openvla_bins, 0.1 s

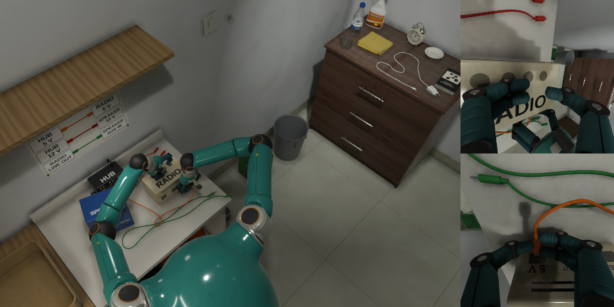R -188 151 1791, -8 50 86, -73 56 -40, 7, tips 0 -14 129, 12 10 130, -12 10 131. L -285 61 1757, 31 10 94, 58 -81 -10, 21, tips 0 20 129, 12 -19 131, -12 -18 130. Base. Camera 1553, 0 -61 -80

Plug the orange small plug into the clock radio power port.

128 128 129 128 128 128 0 128 128 128 128 128 128 128 128 128 128 129 130 128 128 128 45 128 128 128 128 128 128 128 128 128 128 128 128
